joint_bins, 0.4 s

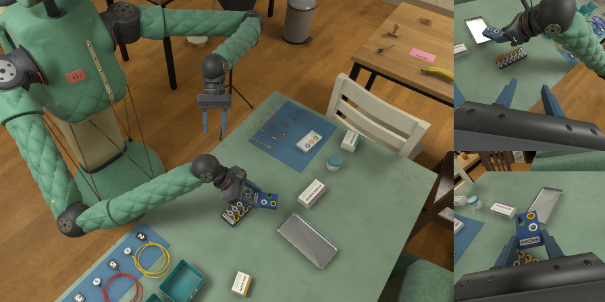R joints 56 14 -48 93 -145 70 20, 936 107 113, 64 45 -62, 58 -82 0, 49. L joints 75 59 -64 129 -106 65 26, 692 159 211, 49 -48 -73, -70 -71 0, 50. Torso joints 558. Camera 1232 -351 1064, -42 44 -79, 72 70 1

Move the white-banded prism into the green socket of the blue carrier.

151 107 111 80 93 127 179 91 122 136 132 133 122 113 128 116 129
